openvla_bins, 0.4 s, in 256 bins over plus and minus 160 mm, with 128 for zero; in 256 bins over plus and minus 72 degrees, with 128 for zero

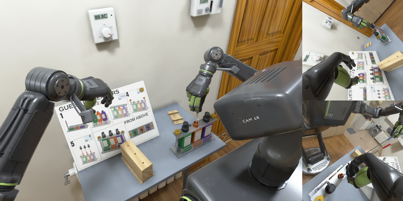R 203 29 801, 3 82 56, -66 44 -61, 24, tips 15 28 124, 24 67 125, 6 67 125, -10 43 56, -22 41 51. L -167 20 600, -18 53 83, -68 55 -49, 31, tips 15 -24 124, 24 -70 125, 6 -70 125, -10 -40 66, -21 -39 60. Base. Camera 1625, -4 -82 -58

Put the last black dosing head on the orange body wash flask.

129 164 154 128 108 114 24 128 128 128 128 128 128 128 128 128 128 128 128 128 128 128 128 128 128 128 128 128 84 128 128 128 128 128 128 128 128 128 128 128 128 128 128 128 128 128 128
